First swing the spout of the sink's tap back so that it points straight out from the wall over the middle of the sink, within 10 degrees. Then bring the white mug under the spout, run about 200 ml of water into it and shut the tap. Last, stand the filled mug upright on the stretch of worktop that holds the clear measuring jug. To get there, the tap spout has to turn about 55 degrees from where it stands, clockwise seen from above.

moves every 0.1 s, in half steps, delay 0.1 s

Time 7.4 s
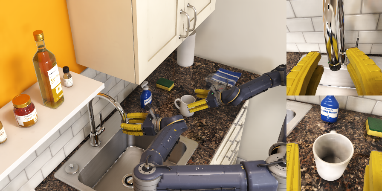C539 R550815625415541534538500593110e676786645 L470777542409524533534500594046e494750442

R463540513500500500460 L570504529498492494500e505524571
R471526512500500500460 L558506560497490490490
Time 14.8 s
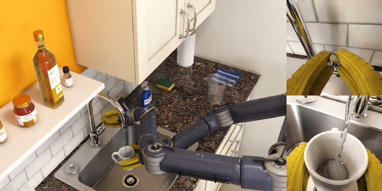C539 R462836543410541515516500599073e586803583 L438804577409534522524500597005e503765480

hold
hold
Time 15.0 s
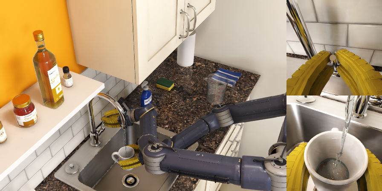C539 R462836543410541515516500599073e586803583 L438804577409534522524500597005e503765480

hold
hold
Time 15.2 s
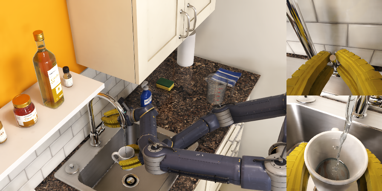C539 R462836543410541515516500599073e586803583 L438804577409534522524500597005e503765480

hold
hold
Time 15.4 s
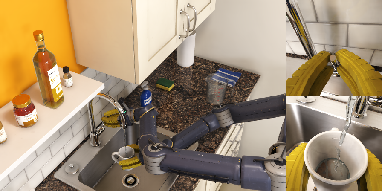C539 R462836543410541515516500599073e586803583 L438804577409534522524500597005e503765480

hold
hold
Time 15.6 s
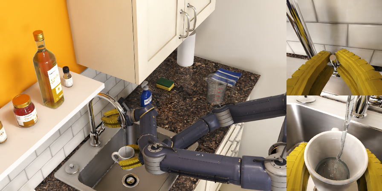C539 R462836543410541515516500599073e586803583 L438804577409534522524500597005e503765480

hold
hold
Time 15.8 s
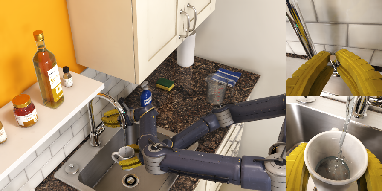C539 R462836543410541515516500599073e586803583 L438804577409534522524500597005e503765480

hold
hold
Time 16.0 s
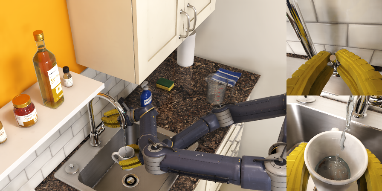C539 R462836543410541515516500599073e586803583 L438804577409534522524500597005e503765480

hold
hold
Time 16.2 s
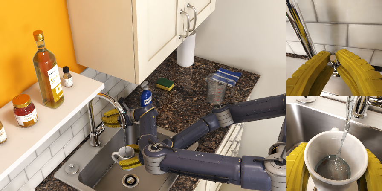C539 R462836543410541515516500599073e586803583 L438804577409534522524500597005e503765480

hold
hold
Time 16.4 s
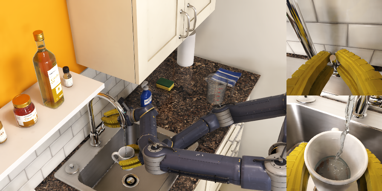C539 R462836543410541515516500599073e586803583 L438804577409534522524500597005e503765480

hold
hold
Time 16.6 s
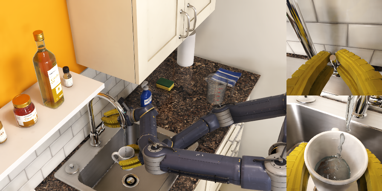C539 R462836543410541515516500599073e586803583 L438804577409534522524500597005e503765480

hold
hold
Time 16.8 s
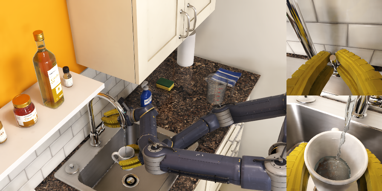C539 R462836543410541515516500599073e586803583 L438804577409534522524500597005e503765480

hold
hold
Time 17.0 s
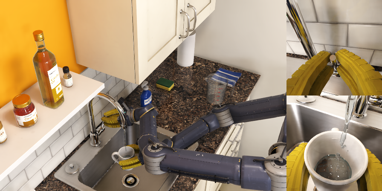C539 R462836543410541515516500599073e586803583 L438804577409534522524500597005e503765480

hold
L502502500
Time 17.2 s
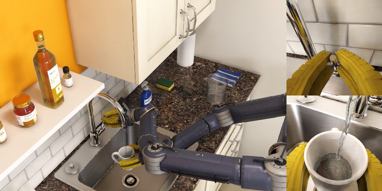C539 R462836543410541515516500599073e586803583 L438804577409534522524500597005e503765480

hold
hold
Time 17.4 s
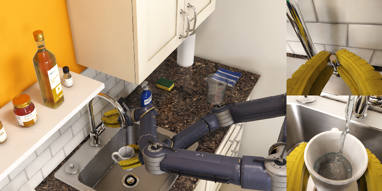C539 R462836543410541515516500599073e586803583 L438804577409534522524500597004e503765481

hold
hold
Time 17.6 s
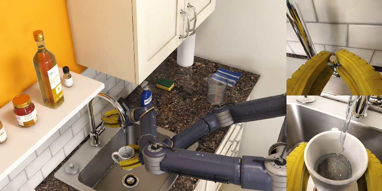C539 R462836543410541515516500599073e586803583 L438804577409534522524500597004e503765481

hold
hold
